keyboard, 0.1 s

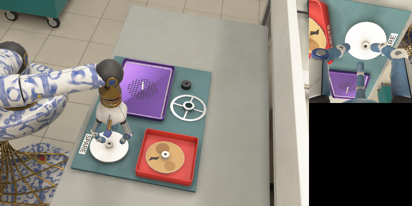R -64 978 803, 3 100 0, -84 2 54, 49, tips 0 -33 146, 28 16 146, -28 16 147. Base. Camera 1057, 4 72 69, 100 -6 0

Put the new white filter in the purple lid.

> a2 f1
